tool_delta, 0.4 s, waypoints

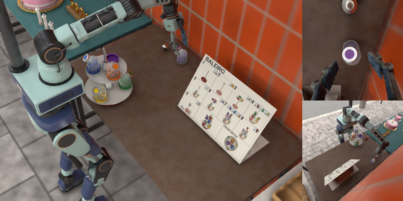R 153 1365 1579, 28 94 -19, 54 0 84, 80. Base. Camera 1463, 0 75 66, 100 0 0

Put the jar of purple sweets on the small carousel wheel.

R505500541500501500500 B500500500
